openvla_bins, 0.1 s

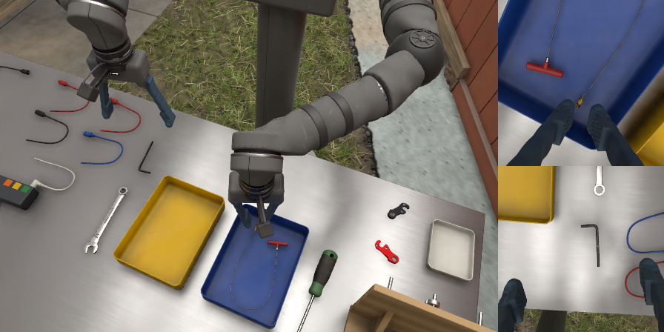R -236 -109 785, 0 54 84, -99 -14 9, 124. L 14 116 794, 0 54 84, -100 -2 1, 16. Camera 783, 0 -54 -84

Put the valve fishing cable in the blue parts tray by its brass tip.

128 128 128 128 128 128 255 128 119 114 127 128 128 115
